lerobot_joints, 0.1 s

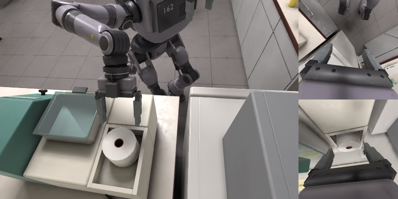R joints -25 125 28 84 89 -70 61, 524 -540 216, 46 -43 -78, 69 72 1, 94. L joints 135 -1 -93 75 -46 98 -103, 338 -46 257, 0 0 -100, 0 100 0, 94. Torso joints 276. Camera 793 -570 648, -51 26 -82, 59 80 -12
{"right_j1.pos": -25.4, "right_j2.pos": 125.4, "right_j3.pos": 28.4, "right_j4.pos": 84.0, "right_j5.pos": 88.7, "right_j6.pos": -69.7, "right_j7.pos": 60.7, "right_grip.pos": 100, "left_j1.pos": 134.6, "left_j2.pos": -0.7, "left_j3.pos": -93.4, "left_j4.pos": 74.9, "left_j5.pos": -45.7, "left_j6.pos": 97.7, "left_j7.pos": -102.6, "left_grip.pos": 100, "t1.pos": 275.7}

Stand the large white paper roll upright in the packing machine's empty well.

{"right_j1.pos": -22.0, "right_j2.pos": 126.4, "right_j3.pos": 29.1, "right_j4.pos": 84.8, "right_j5.pos": 90.5, "right_j6.pos": -73.6, "right_j7.pos": 60.0, "right_grip.pos": 100, "left_j1.pos": 134.6, "left_j2.pos": -0.8, "left_j3.pos": -93.4, "left_j4.pos": 74.8, "left_j5.pos": -45.7, "left_j6.pos": 97.7, "left_j7.pos": -102.7, "left_grip.pos": 100, "t1.pos": 275.6}
